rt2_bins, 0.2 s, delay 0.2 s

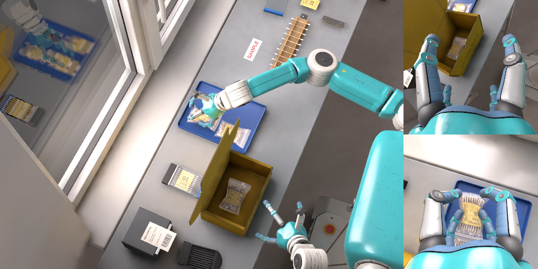R 735 -103 52, 61 16 -78, -36 -81 -45, 48, tips 0 -30 123, 30 0 123, 0 32 124, -31 0 124. L 371 177 159, 50 -55 -67, -56 -80 23, 126, tips 0 73 123, 73 0 123, 0 -73 123, -73 0 123. Base. Camera 369 661 1808, 17 -36 -92, -93 -36 -3

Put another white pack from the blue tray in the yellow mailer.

0 87 119 140 127 129 159 161 128 128 128 128 128 128 128 128 128 128 128 128 128 128 128 128 128 128 0 128 128 128 128 128 128 128 128 128 128 128 128 128 128 128
